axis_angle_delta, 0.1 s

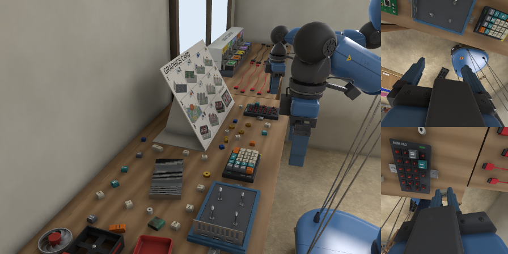R 418 -225 72, 0 0 -100, 25 -97 0, 17. L 361 447 200, 0 0 -100, 0 -100 0, 94. Base. Camera 427 1083 564, 23 -85 -47, -97 -26 0

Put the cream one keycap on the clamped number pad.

right position: 0.2 2.5 0.4; rotation: 0.00 0.00 -1.00 24.0; gripper: 1.3
left position: 0.0 0.0 0.0
base: 0.0 0.0 0.0
